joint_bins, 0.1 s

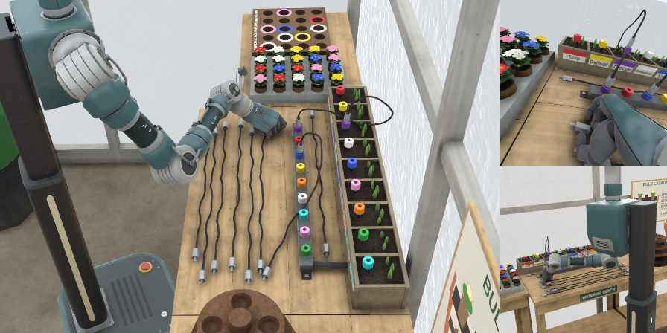R joints 25 10 -48 84 -12 -74 99, 585 14 -4, 25 30 -92, 75 -66 -1, 14, tips 18 27 106, 17 67 107, 6 44 74, -10 40 66, -21 39 60. Torso joints 763. Base. Camera -40 -1353 1192, 28 69 -67, 92 -40 -3

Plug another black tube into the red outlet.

128 128 128 128 128 128 128 37 128 128 128 128 128 129 128 128 128 128 128 128 128 128 128 128 128 128 128
